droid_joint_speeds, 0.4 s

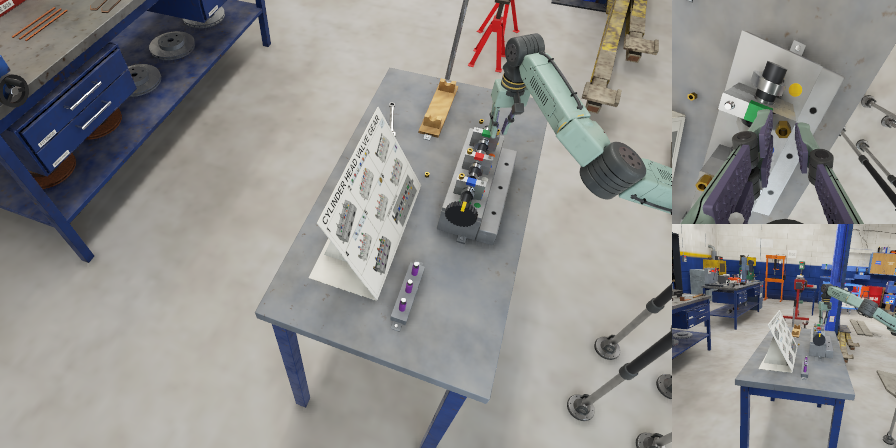R joints -49 115 83 83 -114 -100 15, 766 35 183, 0 1 -100, -79 -61 0, 21. Torso joints 603. Base. Camera 499 1117 1107, 38 -47 -80, -80 -60 -3

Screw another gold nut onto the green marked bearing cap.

[-0.01, 0.01, 0.01, 0.02, -0.02, 0.04, -2.15, 0.82, 0.003, 0.000, 0.000, 0.000]
